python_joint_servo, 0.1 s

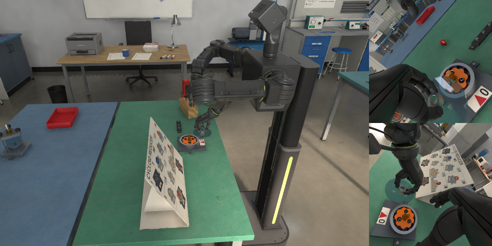R joints 86 72 -94 137 83 -49 0, 373 -152 240, 0 0 -100, 42 91 0, 81, tips 12 -10 103, 20 89 104, 5 89 105, -8 34 55, -19 34 49. L joints 95 7 -126 130 36 -81 128, 346 -21 134, 0 0 -100, -98 18 0, 20, tips 12 -21 104, 20 -53 105, 6 -53 105, -8 -35 48, -18 -35 44. Torso joints 795. Base. Camera 519 1102 854, -6 -86 -51, -100 7 0
right.servo_j([1.505, 1.257, -1.646, 2.390, 1.452, -0.847, 0.002])
right.gripper.move(0.081)
right.move_thumb(0.012, -0.010, 0.103)
right.move_index(0.020, 0.089, 0.104)
right.move_middle(0.005, 0.089, 0.105)
right.move_ring(-0.008, 0.034, 0.055)
right.move_little(-0.019, 0.034, 0.049)
left.servo_j([1.652, 0.126, -2.196, 2.274, 0.631, -1.418, 2.237])
left.gripper.move(0.020)
left.move_thumb(0.012, -0.021, 0.104)
left.move_index(0.020, -0.053, 0.105)
left.move_middle(0.006, -0.053, 0.105)
left.move_ring(-0.008, -0.035, 0.048)
left.move_little(-0.018, -0.035, 0.044)
torso.move(0.795)
base.move(0.000, 0.000, 0.000)

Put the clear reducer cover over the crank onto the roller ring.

right.servo_j([1.506, 1.253, -1.646, 2.393, 1.448, -0.849, 0.009])
right.move_ring(-0.009, 0.034, 0.055)
right.move_little(-0.018, 0.034, 0.048)
left.servo_j([1.653, 0.129, -2.197, 2.278, 0.628, -1.418, 2.239])
left.gripper.move(0.005)
left.move_thumb(0.013, -0.029, 0.103)
left.move_index(0.020, -0.050, 0.104)
left.move_middle(0.005, -0.050, 0.104)
left.move_little(-0.017, -0.034, 0.045)
base.move(0.007, -0.025, 0.006)
